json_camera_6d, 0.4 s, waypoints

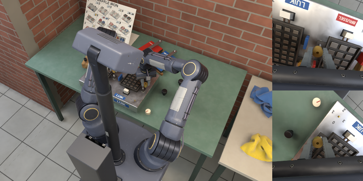R 55 -40 1442, 1 62 79, -98 17 -11, 24. L -136 -131 1500, 2 61 79, -95 -23 20, 24. Base. Camera 2096, -1 -61 -79
{"right": {"position": [0.055, -0.040, 1.442], "rotation": [0.199, 0.769, -0.607, -0.980, 0.166, -0.112], "gripper": 0.024}, "left": {"position": [-0.136, -0.131, 1.500], "rotation": [-0.305, 0.756, -0.579, -0.952, -0.232, 0.198], "gripper": 0.024}, "base": [0.000, 0.000, 0.000]}

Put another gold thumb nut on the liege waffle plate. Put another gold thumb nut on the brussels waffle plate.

{"right": {"position": [0.041, -0.047, 1.443], "rotation": [0.323, 0.744, -0.585, -0.946, 0.262, -0.188], "gripper": 0.000}, "left": {"position": [-0.148, -0.129, 1.509], "rotation": [-0.192, 0.779, -0.597, -0.981, -0.147, 0.124], "gripper": 0.000}, "base": [0.000, 0.000, 0.000]}
